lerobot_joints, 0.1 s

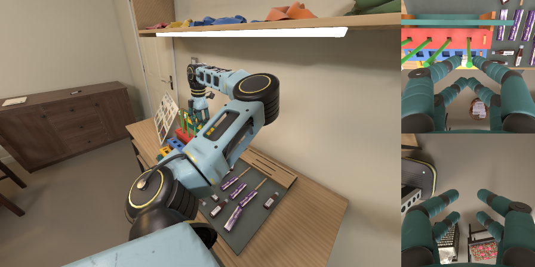R joints 21 115 -20 97 113 -89 72, 365 -527 316, 1 -2 -100, 28 -96 2, 24, tips 19 -20 131, 19 20 131, -19 20 131, -19 -20 131. L joints 115 15 86 86 -114 -89 9, 272 635 310, 0 0 -100, 34 -94 0, 13, tips 18 13 131, 19 -16 131, -19 -8 132, -19 6 132. Torso joints 708. Base. Head 70 34. Camera 83 83 647, 28 78 -56, 94 -34 0
{"right_j1.pos": 20.7, "right_j2.pos": 115.4, "right_j3.pos": -19.8, "right_j4.pos": 97.2, "right_j5.pos": 112.9, "right_j6.pos": -88.9, "right_j7.pos": 72.3, "right_grip.pos": 21, "right_thumb_x.pos": 18.7, "right_thumb_y.pos": -20.0, "right_thumb_z.pos": 130.7, "right_index_x.pos": 18.6, "right_index_y.pos": 20.1, "right_index_z.pos": 131.2, "right_middle_x.pos": -18.6, "right_middle_y.pos": 19.9, "right_middle_z.pos": 130.9, "right_ring_x.pos": -18.6, "right_ring_y.pos": -20.3, "right_ring_z.pos": 130.6, "left_j1.pos": 114.9, "left_j2.pos": 14.5, "left_j3.pos": 86.4, "left_j4.pos": 86.3, "left_j5.pos": -114.1, "left_j6.pos": -88.7, "left_j7.pos": 8.8, "left_grip.pos": 12, "left_thumb_x.pos": 18.3, "left_thumb_y.pos": 13.0, "left_thumb_z.pos": 131.4, "left_index_x.pos": 18.6, "left_index_y.pos": -16.4, "left_index_z.pos": 131.2, "left_middle_x.pos": -18.6, "left_middle_y.pos": -7.9, "left_middle_z.pos": 132.1, "left_ring_x.pos": -18.6, "left_ring_y.pos": 5.7, "left_ring_z.pos": 132.0, "t1.pos": 707.7, "forward.pos": 0.0, "left.pos": 0.0, "turn_left.pos": 0.0, "pan.pos": 70.2, "tilt.pos": 34.1}

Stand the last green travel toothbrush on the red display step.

{"right_j1.pos": 20.7, "right_j2.pos": 115.4, "right_j3.pos": -19.9, "right_j4.pos": 97.3, "right_j5.pos": 112.9, "right_j6.pos": -88.9, "right_j7.pos": 72.3, "right_grip.pos": 22, "right_thumb_x.pos": 18.7, "right_thumb_y.pos": -20.0, "right_thumb_z.pos": 130.6, "right_index_x.pos": 18.6, "right_index_y.pos": 20.2, "right_index_z.pos": 131.1, "right_middle_x.pos": -18.6, "right_middle_y.pos": 19.9, "right_middle_z.pos": 130.9, "right_ring_x.pos": -18.6, "right_ring_y.pos": -20.9, "right_ring_z.pos": 130.6, "left_j1.pos": 114.9, "left_j2.pos": 14.5, "left_j3.pos": 86.4, "left_j4.pos": 86.3, "left_j5.pos": -114.1, "left_j6.pos": -88.7, "left_j7.pos": 8.8, "left_grip.pos": 0, "left_thumb_x.pos": 18.3, "left_thumb_y.pos": 6.4, "left_thumb_z.pos": 128.3, "left_index_x.pos": 18.6, "left_index_y.pos": -7.2, "left_index_z.pos": 127.7, "left_middle_x.pos": -18.6, "left_middle_y.pos": 1.2, "left_middle_z.pos": 126.2, "left_ring_x.pos": -18.6, "left_ring_y.pos": -4.4, "left_ring_z.pos": 126.4, "t1.pos": 707.7, "forward.pos": 0.0, "left.pos": 0.0, "turn_left.pos": 0.0, "pan.pos": 70.1, "tilt.pos": 34.1}
